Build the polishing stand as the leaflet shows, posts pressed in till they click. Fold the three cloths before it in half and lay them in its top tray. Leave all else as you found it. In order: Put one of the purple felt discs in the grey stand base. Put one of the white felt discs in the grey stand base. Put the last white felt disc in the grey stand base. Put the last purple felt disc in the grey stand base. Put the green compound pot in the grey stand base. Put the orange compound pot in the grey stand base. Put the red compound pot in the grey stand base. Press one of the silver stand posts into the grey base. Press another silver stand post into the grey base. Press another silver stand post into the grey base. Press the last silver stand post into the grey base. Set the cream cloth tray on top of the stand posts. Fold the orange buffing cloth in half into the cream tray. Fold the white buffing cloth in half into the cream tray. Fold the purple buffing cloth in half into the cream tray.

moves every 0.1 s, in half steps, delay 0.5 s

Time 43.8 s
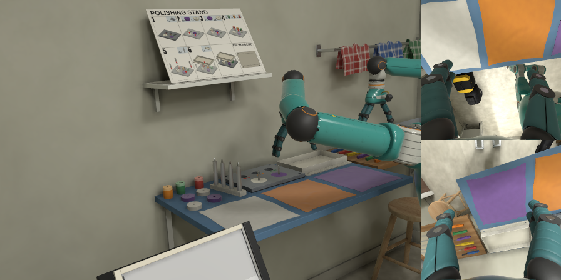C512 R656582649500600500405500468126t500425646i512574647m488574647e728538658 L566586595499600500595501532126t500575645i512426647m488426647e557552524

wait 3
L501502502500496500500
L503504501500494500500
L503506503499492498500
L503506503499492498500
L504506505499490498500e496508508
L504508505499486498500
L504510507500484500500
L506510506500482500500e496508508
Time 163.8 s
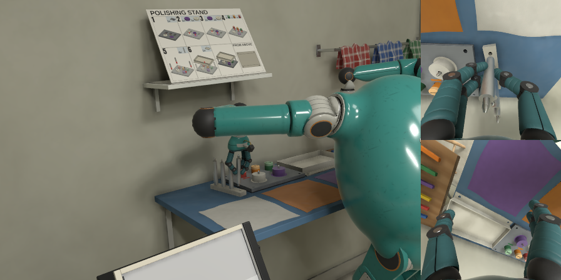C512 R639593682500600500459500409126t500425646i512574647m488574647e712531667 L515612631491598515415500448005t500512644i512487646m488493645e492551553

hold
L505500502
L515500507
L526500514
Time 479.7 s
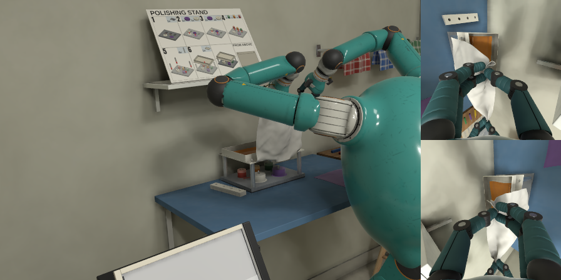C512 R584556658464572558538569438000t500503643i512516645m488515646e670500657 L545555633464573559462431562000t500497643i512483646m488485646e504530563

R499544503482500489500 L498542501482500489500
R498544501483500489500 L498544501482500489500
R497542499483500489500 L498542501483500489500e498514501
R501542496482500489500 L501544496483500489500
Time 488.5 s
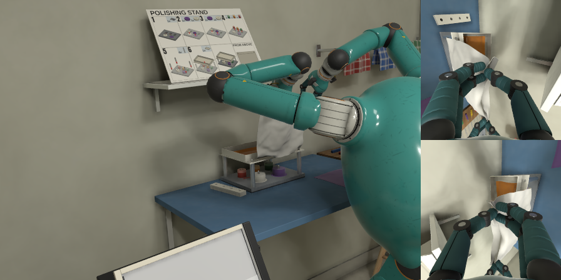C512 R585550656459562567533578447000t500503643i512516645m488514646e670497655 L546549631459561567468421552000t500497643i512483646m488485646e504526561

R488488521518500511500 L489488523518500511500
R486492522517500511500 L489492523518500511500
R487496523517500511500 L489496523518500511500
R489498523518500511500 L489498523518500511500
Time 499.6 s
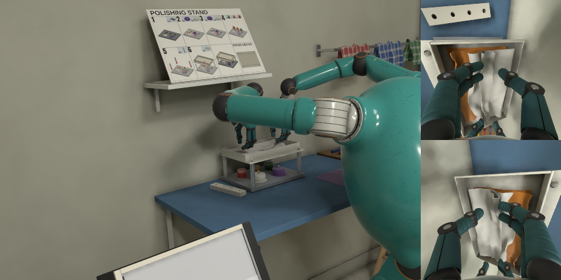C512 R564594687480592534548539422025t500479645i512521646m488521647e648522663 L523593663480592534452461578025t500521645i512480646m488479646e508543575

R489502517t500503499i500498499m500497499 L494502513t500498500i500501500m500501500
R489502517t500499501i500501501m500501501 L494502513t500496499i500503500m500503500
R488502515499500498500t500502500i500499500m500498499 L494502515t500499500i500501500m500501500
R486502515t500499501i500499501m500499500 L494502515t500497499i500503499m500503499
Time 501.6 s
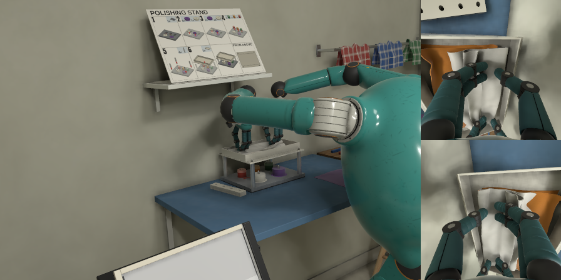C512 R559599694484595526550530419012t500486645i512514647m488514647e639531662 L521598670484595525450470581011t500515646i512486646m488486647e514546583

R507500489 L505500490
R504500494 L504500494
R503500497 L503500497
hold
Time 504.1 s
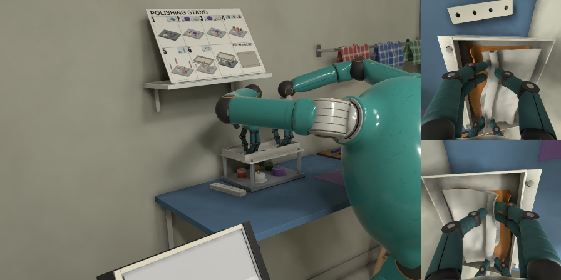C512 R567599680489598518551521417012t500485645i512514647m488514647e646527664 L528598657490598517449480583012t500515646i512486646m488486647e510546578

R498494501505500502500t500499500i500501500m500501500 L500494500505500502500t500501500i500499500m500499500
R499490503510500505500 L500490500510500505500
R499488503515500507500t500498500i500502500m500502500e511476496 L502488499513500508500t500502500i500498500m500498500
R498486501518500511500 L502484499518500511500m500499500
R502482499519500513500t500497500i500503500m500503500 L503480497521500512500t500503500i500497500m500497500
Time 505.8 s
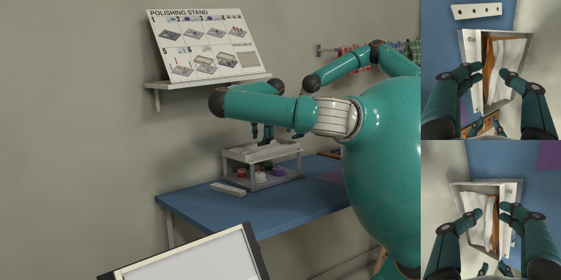C512 R580588672475588541546548425030t500476645i512523647m488523647e662511663 L540586646475588541454452575030t500524646i512477646m488477647e504538568

R564512495487500492500 L557512493489500493500
R563512500487500492500i500501500e554502497 L556512498489500493500m500499500
R561514511489500493500 L558514508489502493500
R556516523492500494500 L555518519492500494500
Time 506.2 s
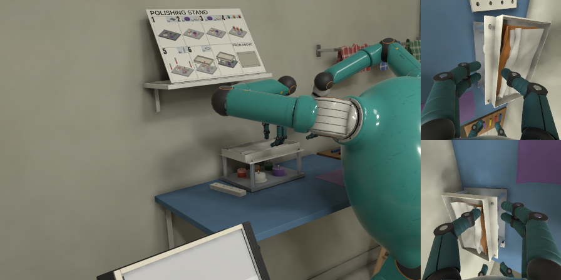C512 R595588668479591535548540422037t500472645i512526647m488526647e676511664 L553587641479592534452460578037t500528646i512474646m488474647e508538575

R555520530492500494500 L553522524492500496500
R555520530494500494500 L553520526492500496500
R555520530494502496500 L554518528492500494500
R555520530492502496500 L554520528494500494500
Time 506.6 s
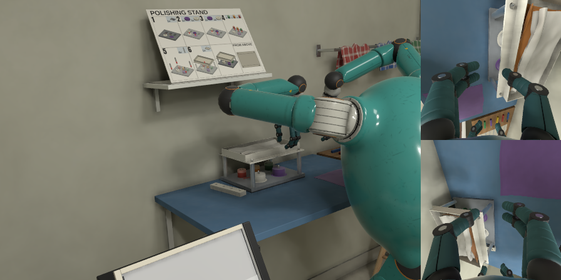C512 R607591667483595527550532419040t500471645i512527647m488528647e685512664 L564589640483595527450468581040t500529646i512472646m488472647e513539581

R557520531492500494500 L554520528494500496500
R556520529492500494500 L553520526492500496500
R555518530494500496500e540510486 L553520526492500496500
R555520530494500496500e533508487 L551522527494500494500e548508530
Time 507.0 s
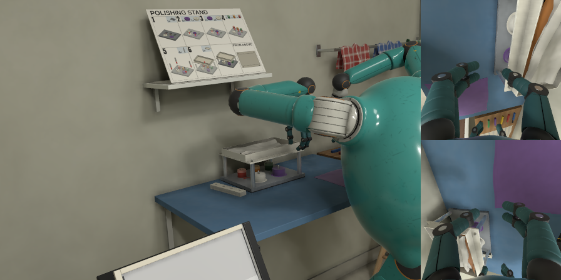C512 R619595673487597522551525418040t500471645i512528647m488528647e696515663 L576594645486597521449475582040t500529646i512472646m488472647e521542591

R548526528492500494500 L547526526494500494500
R544532529492500494500 L543530528494500496500
R534546526492500494500 L536544526492500494500
R526552527492500494500 L531550528492500494500
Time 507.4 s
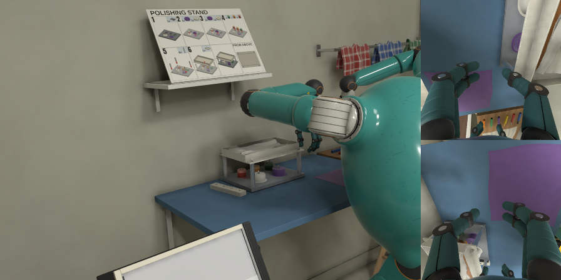C512 R632599679490598516551519416040t500471645i512528647m488528647e707520662 L587598651490598515448482584040t500529646i512472646m488472647e531544599

R521552525492500494500 L524554526492500494500
R518550523492500494500 L520552523494502494500
R515542518494500496500 L519542519494502496500
R513534514495500498500 L516534516495500498500
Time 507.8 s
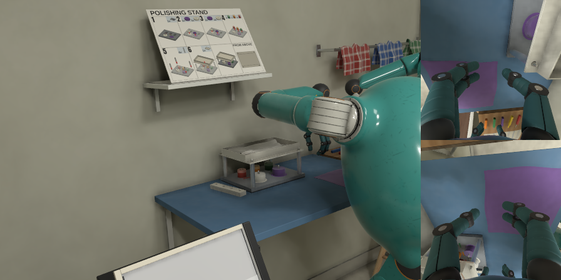C512 R643607686494599509552511415040t500471645i512528647m488528647e713523660 L598606658494599509448489585040t500529646i512472646m488472647e544549606

R510524509 L512524511
R506514506497500499500e491498503 L506514506499500498500
R501506504e492496503 L501506504
hold
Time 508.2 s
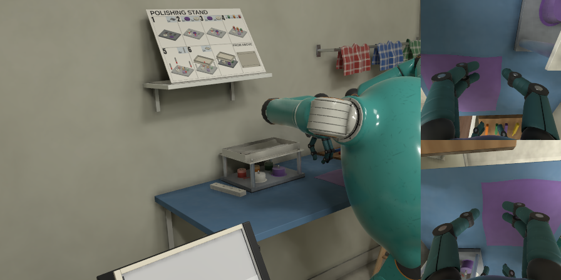C512 R647617690498600504553504415040t500471645i512528647m488528647e710526662 L603615662498600503448496585040t500529646i512472646m488472647e550554608

hold
hold
R502504499 L501504502
R503510501 L501510504
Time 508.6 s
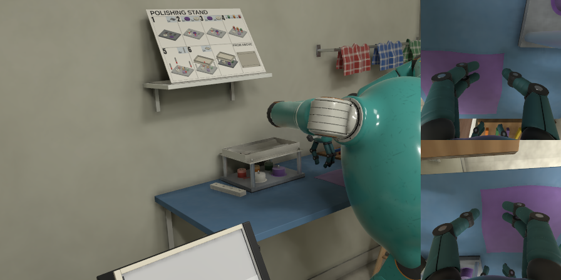C512 R649621692499600501553501415040t500471645i512528647m488528647e708528664 L605620664499600501448499585040t500529646i512472646m488472647e555558609

R505518502 L502518506
R505524502 L501524510
R505532502 L501530510
R505536502 L501534510
R503530501 L501530508
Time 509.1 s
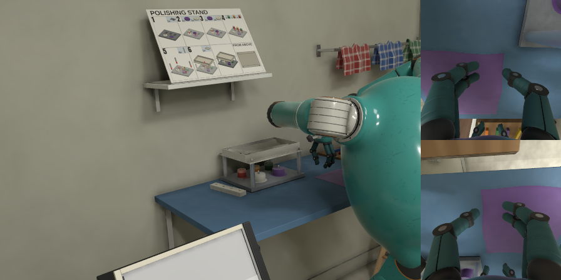C512 R649622692499600501553501415040t500471645i512528647m488528647e708528664 L605620665499600501448498585040t500529646i512472646m488472647e555558609

R503524501 L501524504
R500516500 L502518499
R500512500 L500512500
R500506500
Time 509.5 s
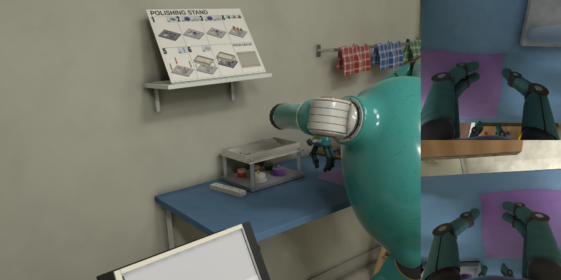C512 R650627693500600501553501415040t500471645i512528647m488528647e708530665 L605625666499600501448499585040t500529646i512472646m488472647e558560610

hold
hold
L500500500
R500502500 L500502500
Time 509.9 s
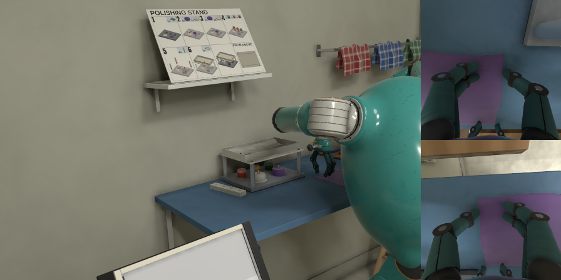C512 R650633693499600501553501415040t500471645i512528647m488528647e706533666 L605631667499600501448499585040t500529646i512472646m488472647e560564609

R500504500 L500506500
R500506500 L500506500
R500506500 L500506500
R500508500 L500506500
Rm500499500 L501508502
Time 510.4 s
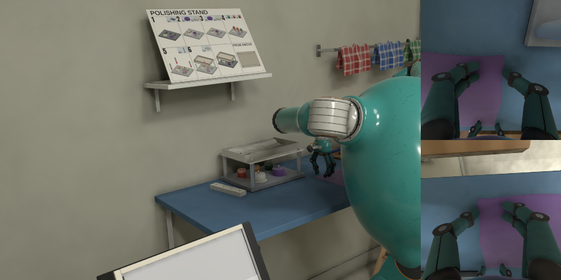C512 R650633693499600501553501415040t500471645i512528647m488528647e706533666 L605631667499600501448498585040t500529646i512472646m488472647e560564609

R500506500 L501508502
Rt500504500i500496500m500495500 L501508502500498500500t500495500i500504500m500504500
Rt500505500i500495500m500495500 Lm500505500
Rt500505500m500495500 L499506503t500494500
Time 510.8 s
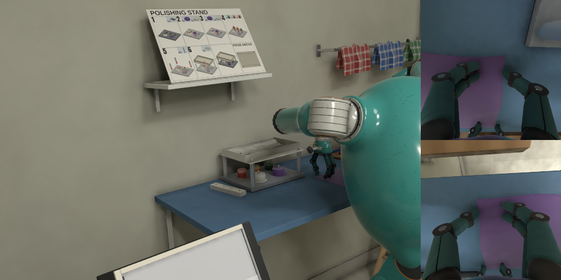C512 R650634693500600501553501415040t500471645i512528646m488528647e706533666 L605633667499600501448498585040t500529646i512472646m488472647e560564609

Rt500505500i500495500m500495500 Lt500494499i500504500
Rt500505500m500495500 Lt500494499i500504500m500505500
R499504503503502501500t500505500i500495500m500495500 Lt500495500
Rt500505500m500494500 Lt500496500i500504500
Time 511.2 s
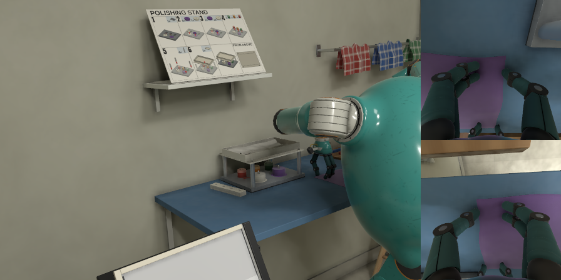C512 R650634693500600501553501415037t500473645i512527646m488527647e706533666 L605633667499600501448499585037t500527646i512473646m488473646e560565609

Rt500505500i500495500 L498506505t500496500i500505500m500501500
Rt500505500i500494500m500499500 Lt500495500
Rt500505500 L498504505i500500501
Rt500505500i500494499m500499499 Lt500496500i500501500
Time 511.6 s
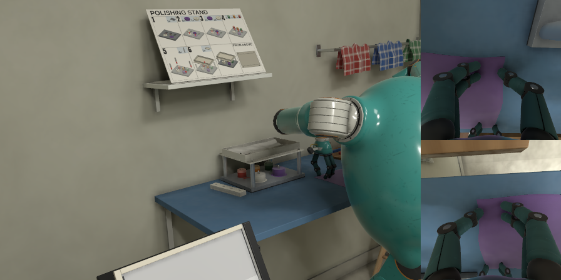C512 R651634692500600501553501415029t500479645i512525647m488526647e706533666 L606633667500600500448499585029t500520645i512474646m488474647e560565609

R498506505t500505500i500498499 L498506505t500495500i500501500
Rt500505500 Li500501500
R498504505t500505500 Lt500495500i500501500
Rt500505500i500499500 Lt500495500
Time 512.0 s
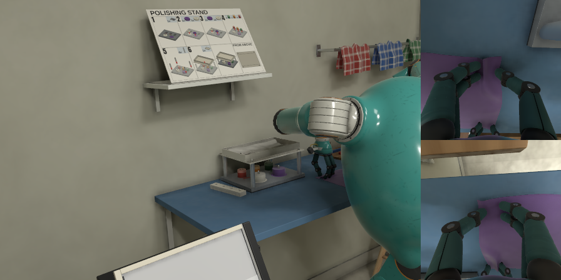C512 R651634692500600501552501415022t500485645i512522647m488525647e706533666 L606633667500600500448499585023t500515645i512474647m488474647e560565609

Rt500505500i500499500 Lt500495500i500501500
R499506503t500505500i500499500 Lt500495500
Rt500501499 Lt500495500
Rt500504498i500494499m500496500 Lt500497498i500503499m500504499
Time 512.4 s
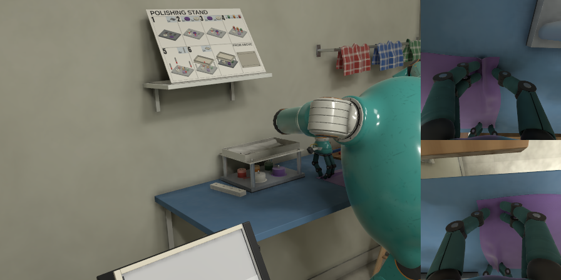C512 R651634693500600501552501415016t500491646i512524647m488524646e706533666 L605633667499600501447499585019t500510645i512473647m488475647e560565609

Rt500507496i500491498m500493499 Lt500495497i500507499m500507499
Rt500509496i500490498m500492498 L499506503t500492495i500510498m500510498
hold
Ri500494499m500496499 L497506503t500496498
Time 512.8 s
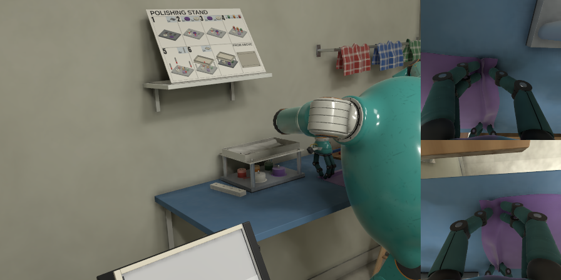C512 R650634693500600502552502415012t500496646i512525647m488524646e706533666 L605633667499600501447499585014t500504646i512473647m488474647e560565609

R501506502 L497506503m500504499
Rt500503499i500495499 Lt500498499
Rm500497499 Li500505499
L497506503
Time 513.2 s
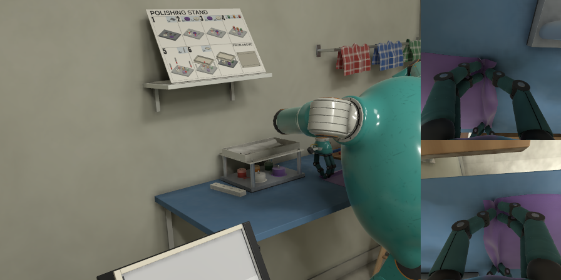C512 R650634693500600502552502415000t500502642i512519645m488518645e706533666 L606633667499600501447499585002t500497642i512477646m488480646e560565609

Rm500496499
Ri500495499
hold
R501502502 L497502503
R500496500 L499496503
R500488500i500495499 L500488500
R499480498t500504498 L503478497m500504499
R501474496500498500500 L504472494t500497499
R503470490 L506470492503502501500
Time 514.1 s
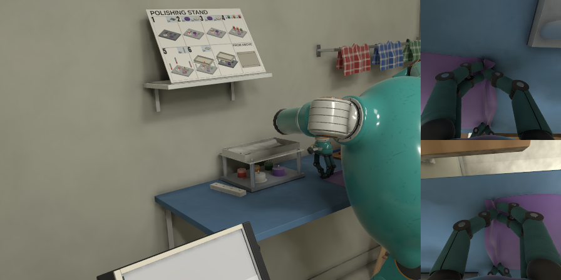C512 R650634693500600502552502415000t500503642i512518645m488517645e706533666 L606633667499600501447499585000t500496641i512479645m488481645e560565609

R504468488501500502500 L507470489
R504468488i500495499 L509468489i500503500m500504499
R504470488503500501500 L509468489501500502500
R506470485m500498500 L508470487503500501500
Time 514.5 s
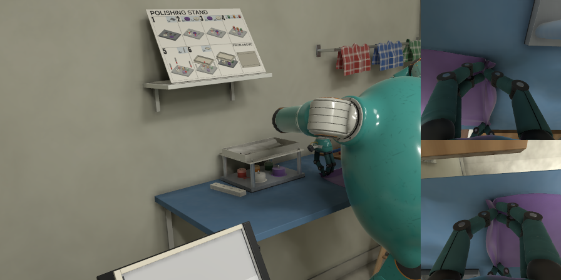C512 R650631692499600502552502415000t500503642i512516646m488516645e707532666 L606630667499600501447498585000t500496642i512481645m488482645e560563610

R506468485503500501500 L508470487503500501500t500496499i500504499
R507470483503500503500t500504499m500498500 L508470487503500501500m500504499
R507470485503500503500 L507470485503500503500
R507472485503500503500 L509470482503500503500t500496498i500504499m500505499
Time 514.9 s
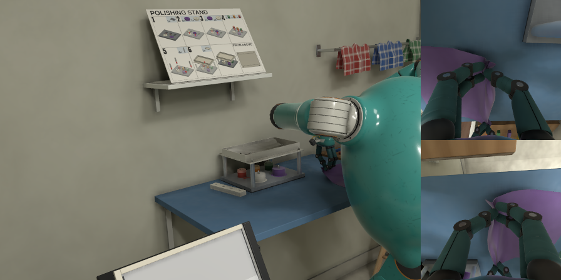C512 R651624690498600503552503415000t500504642i512516646m488515645e711530663 L608623665498600503448497585000t500496642i512481645m488482645e558559610

R509472482503500503500t500504498i500494498m500497499 L509470484503500503500
R509470482505500502500 L507472485503500503500
R507470485 L507472483503500503500i500505499
R507472485503500501500 L507470483505500502500
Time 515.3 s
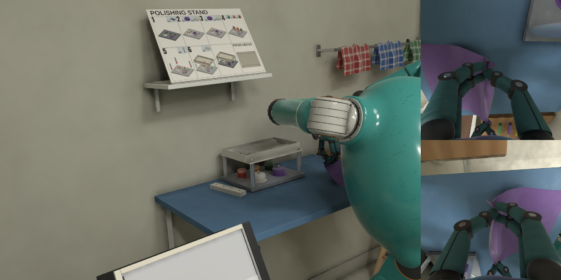C512 R652617687497600505552506415000t500504642i512516646m488514645e716528660 L609616662497600505448494585000t500496643i512482646m488482646e556556610

R507472483503500503500 L509470484
R507470483505500502500 L509472484503500501500m500506499
R507470485505500502500 L507470485503500503500
R506470485505500502500 L504468486506500504500
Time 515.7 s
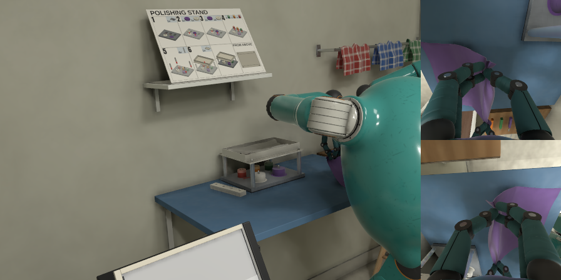C512 R654610683495599509552510415000t500505643i512516646m488513645e723526654 L611609658494599509448490585000t500496643i512482646m488482646e555551610

R504468488505500502500 L502468489506498504500m500505498
R502468489506500504500 L502468489508500504500
R502468489508500506500 L502468489508500504500
R501468491508500506500 L501468491508500506500m500505498
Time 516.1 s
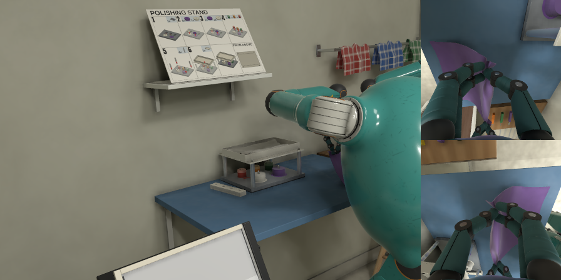C512 R655604680493599512552514416000t500505643i512516646m488512645e727526651 L613604655493599511448487585000t500496643i512482646m488483646e554548609

R499466492508500504500 L499468492508500506500
R499466492508500504500 L499468492508500506500
R501468491508500506500 L499466492508500506500
R501466491508500506500 L501466489508500506500
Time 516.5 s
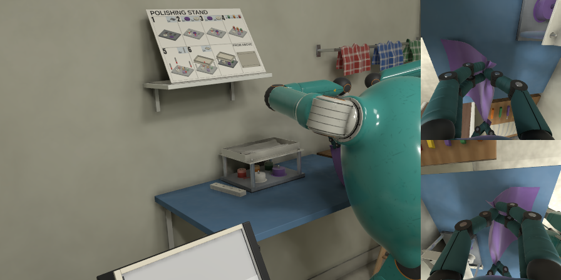C512 R656597677489598517551520417000t500505643i512516646m488512645e732526646 L614596652490598517449480583000t500496643i512482646m488483646e553542609

R501466491508500506500 L501466489508500506500
R499468490508500506500 L499468492506500504500
R499470492508500504500 L499468492506500504500
R499470492508500504500 L499470492508500506500
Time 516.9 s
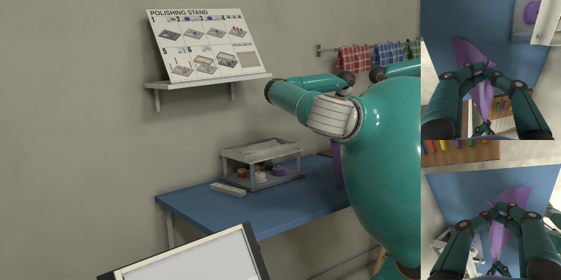C512 R656590675486597522551526418000t500505643i512516646m488512645e735526643 L613589651486596523450473582000t500496643i512482646m488483646e554538609

R500474494506500504500 L500474494508500504500
R500480494503500503500 L501480496505500502500e502476495
R501486496503500501500 L499486496503500503500e504468492
R499490498503500501500 L499492498e502474493
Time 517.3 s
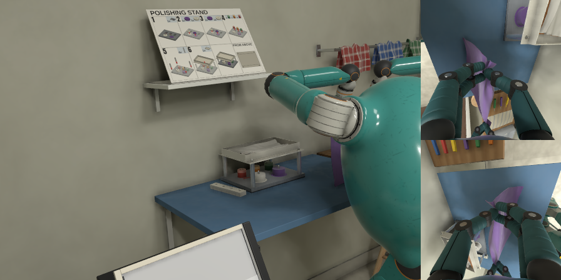C512 R656583673482594529549534420000t500505643i512516646m488512645e738526639 L613582649483594528451467580000t500496643i512482646m488483646e554532608

Le503486497
R500500500 L500500500
hold
hold
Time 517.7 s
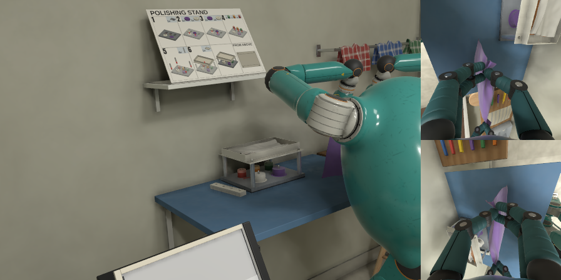C512 R656578672480593532548538421000t500505643i512516646m488512645e740527637 L613577647480592533452461579000t500496643i512482646m488483646e554528607

hold
hold
hold
hold
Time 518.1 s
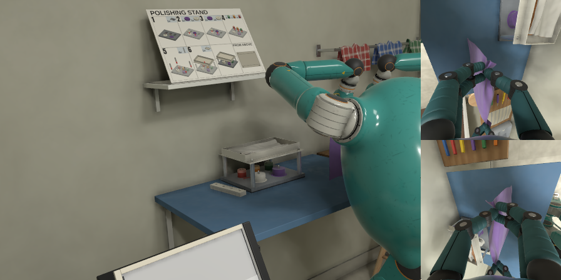C512 R656577672480592533548539421000t500505643i512516646m488512645e740527637 L613576647479592533452461578000t500496643i512482646m488483646e555524606

hold
hold
hold
hold
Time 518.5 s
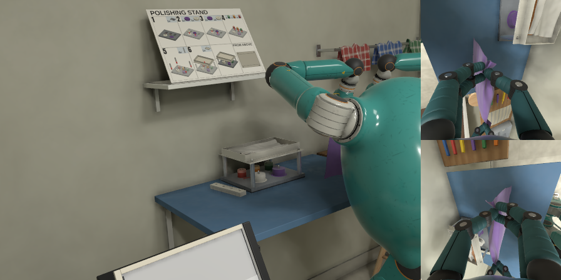C512 R656577672480592533548539421000t500505643i512516646m488512645e740527637 L613576647480592533452461578000t500496643i512482646m488483646e555524606

hold
hold
hold
hold
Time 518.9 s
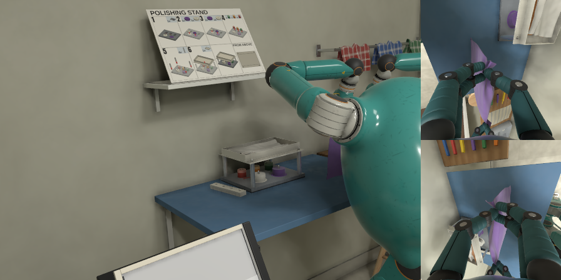C512 R656577672480592533548539421000t500505643i512516646m488512645e740527637 L613576647480592533452461578000t500496643i512482646m488483646e555524606

hold
hold
hold
hold
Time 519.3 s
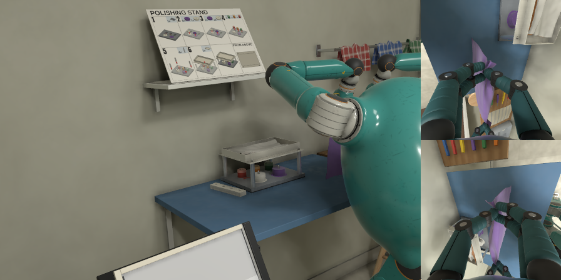C512 R656577672480592533548539421000t500505643i512516646m488512645e740527637 L613576647480592533452461578000t500496643i512482646m488483646e555524606

hold
hold
hold
hold
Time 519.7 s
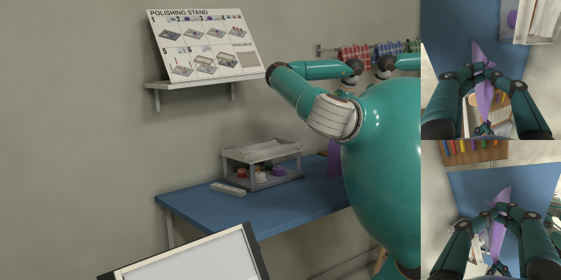C512 R656577672480592533548539421000t500505643i512516646m488512645e740527637 L613576647480592533452461578000t500496643i512482646m488483646e555524606

hold
hold
hold
hold
hold
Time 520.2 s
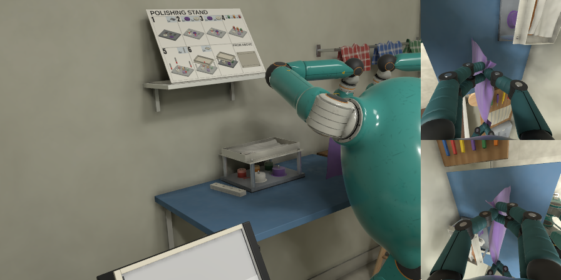C512 R656577672480592533548539421000t500505643i512516646m488512645e740527637 L613576647480592533452461578000t500496643i512482646m488483646e555524606

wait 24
R496498499 L495498498
R490496497503500501500 L490494497503500501500
R485490493505500502500 L485490494
R478486491505498502500 L480486490503500503500
R473484490505500502500 L473484488506500504500
R469482489506500504500 L468482488506500504500
R466480488506500504500 L468482488505500502500
R466480488506500504500 L470480485505500502500
R466482488506500504500 L468480486506500504500
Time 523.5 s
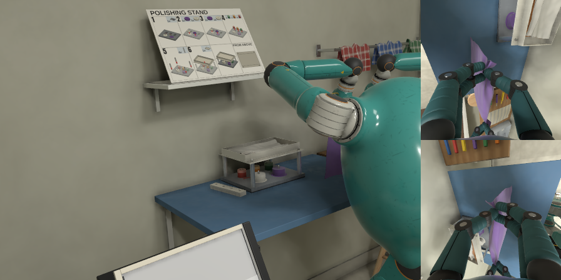C512 R654576671479591535548540422000t500505643i512516646m488512645e739527638 L611575647479592534452460578000t500496643i512482646m488483646e553523605

R466480488506500504500e473472513 L468480486506500504500
R468480488505500502500e473460507 L468482488506498504500e477474476
R466478488508500504500e473450501 L468480488506498504500e477462470
R466478488508500504500e472450499 L468480486506500504500e476468472
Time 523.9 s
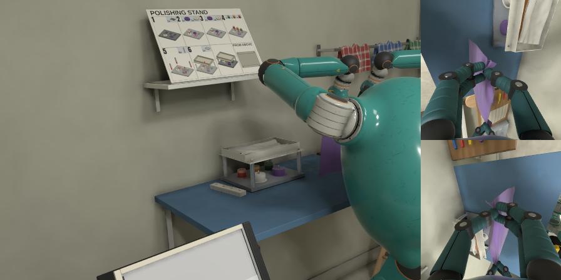C512 R647572669476589538547545424000t500505643i512516646m488512645e735524642 L605571644477589538453455576000t500496643i512482646m488483646e548520602

R468480488508500504500 L468480486506500504500e474478473
R468482488506500504500 L466482486506500504500
R466482486506498504500 L466480488506500504500
R464482487506498504500e466476512 L468482488506500504500
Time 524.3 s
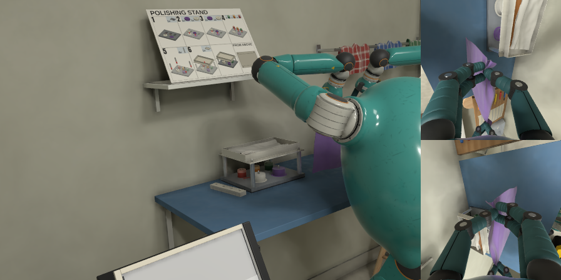C512 R640568667474587542546549426000t500505643i512516646m488512645e730518645 L598567641474587542454451574000t500496643i512482646m488483646e542517598

R465484489508500506500e465482514 L468484488506500504500
R465484491508500506500e465484514 L465484491508500504500
R465486489508500506500e462486513 L465486491508500506500
R465484489508500506500e462486513 L465484489508500506500
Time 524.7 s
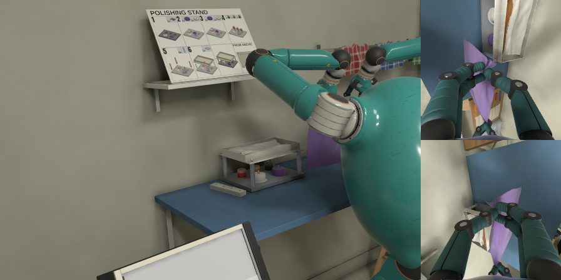C512 R633563664472584546544554428000t500505643i512516646m488512645e723509645 L591562638471584546456446571000t500496643i512482646m488483646e536511592

R465486489508500506500e461490515 L465486489508500506500
R465484489508500506500e459490516 L465484491510500505500
R465486489508498506500e457494517 L463486491508500506500
R463486489508498506500e456494515 L463486489508500506500
